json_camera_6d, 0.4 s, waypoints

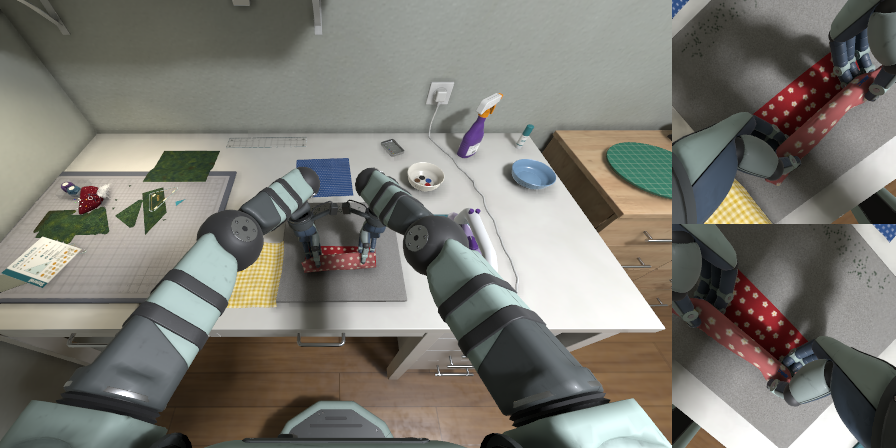R 72 95 747, -15 99 0, -3 0 100, 6, tips 13 28 103, 18 47 105, 3 46 105, -10 44 102. L -47 102 744, 24 97 0, 2 -1 -100, 5, tips 11 -28 104, 17 -46 105, 3 -45 106, -10 -46 102. Base. Head 0 52. Camera 815, 0 -61 -79
{"right": {"position": [0.072, 0.095, 0.747], "rotation": [-0.988, -0.153, -0.027, -0.027, -0.003, 1.000], "gripper": 0.006, "thumb": [0.013, 0.028, 0.103], "index": [0.018, 0.047, 0.105], "middle": [0.003, 0.046, 0.105], "ring": [-0.010, 0.044, 0.102]}, "left": {"position": [-0.047, 0.102, 0.744], "rotation": [0.971, -0.236, 0.025, 0.023, -0.009, -1.000], "gripper": 0.005, "thumb": [0.011, -0.028, 0.104], "index": [0.017, -0.046, 0.105], "middle": [0.003, -0.045, 0.106], "ring": [-0.010, -0.046, 0.102]}, "base": [0.000, 0.000, 0.000], "head": [0.001, 0.907]}

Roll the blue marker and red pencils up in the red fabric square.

{"right": {"position": [0.071, 0.109, 0.742], "rotation": [-0.987, -0.157, -0.021, -0.025, 0.021, 0.999], "gripper": 0.000, "thumb": [0.014, 0.042, 0.098], "index": [0.017, 0.038, 0.102], "middle": [0.004, 0.042, 0.103], "ring": [-0.010, 0.042, 0.101]}, "left": {"position": [-0.048, 0.115, 0.738], "rotation": [0.971, -0.239, 0.032, 0.024, -0.033, -0.999], "gripper": 0.000, "thumb": [0.014, -0.044, 0.099], "index": [0.017, -0.039, 0.103], "middle": [0.004, -0.039, 0.102], "ring": [-0.010, -0.045, 0.101]}, "base": [0.000, 0.000, 0.000], "head": [0.000, 0.907]}
